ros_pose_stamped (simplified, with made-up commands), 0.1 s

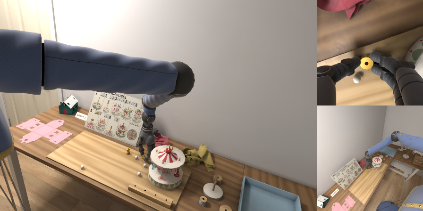R 795 -151 792, -1 -3 -100, -12 -99 3, 20, tips 0 -32 176, 15 8 178, -15 13 177. Base. Camera 16 -803 1645, 71 54 -45, 64 -76 10
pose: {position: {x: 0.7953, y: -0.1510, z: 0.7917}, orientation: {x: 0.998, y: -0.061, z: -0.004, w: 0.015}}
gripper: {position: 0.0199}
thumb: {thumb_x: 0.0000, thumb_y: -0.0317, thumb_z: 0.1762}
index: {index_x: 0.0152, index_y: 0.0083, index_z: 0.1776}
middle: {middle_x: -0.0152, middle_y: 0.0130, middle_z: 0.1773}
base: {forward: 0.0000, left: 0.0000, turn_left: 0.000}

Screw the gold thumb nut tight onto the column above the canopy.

pose: {position: {x: 0.7946, y: -0.1531, z: 0.7939}, orientation: {x: 0.998, y: -0.062, z: -0.005, w: 0.021}}
gripper: {position: 0.0046}
thumb: {thumb_x: 0.0000, thumb_y: -0.0159, thumb_z: 0.1719}
index: {index_x: 0.0152, index_y: -0.0012, index_z: 0.1736}
middle: {middle_x: -0.0152, middle_y: 0.0048, middle_z: 0.1738}
